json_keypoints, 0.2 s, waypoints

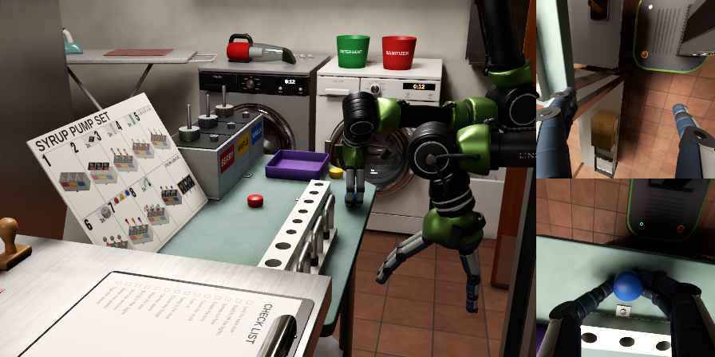R 296 -222 816, 0 0 -100, -21 98 0, 29, tips 0 -22 144, 12 24 146, -12 24 146. L 129 219 846, 25 0 -97, -97 3 -25, 126, tips 0 75 145, 12 -74 147, -12 -74 147. Base. Camera 181 1076 1340, 23 -91 -34, -97 -24 -1
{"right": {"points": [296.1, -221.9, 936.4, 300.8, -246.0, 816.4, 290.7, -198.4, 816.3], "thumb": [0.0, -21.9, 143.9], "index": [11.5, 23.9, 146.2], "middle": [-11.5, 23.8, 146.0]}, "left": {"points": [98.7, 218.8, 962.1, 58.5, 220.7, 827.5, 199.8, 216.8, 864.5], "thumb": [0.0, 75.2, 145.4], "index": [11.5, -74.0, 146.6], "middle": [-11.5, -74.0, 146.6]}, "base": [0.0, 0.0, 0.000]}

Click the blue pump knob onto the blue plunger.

{"right": {"points": [297.6, -223.3, 941.3, 300.8, -240.1, 821.4, 293.8, -207.2, 821.3], "thumb": [0.0, -4.6, 138.0], "index": [11.5, 7.4, 140.7], "middle": [-11.5, 8.3, 141.5]}, "left": {"points": [98.9, 218.8, 962.2, 58.5, 220.7, 827.7, 199.8, 216.8, 864.5], "index": [11.5, -74.1, 146.5], "middle": [-11.5, -74.1, 146.5]}, "base": [0.0, 0.1, 0.000]}
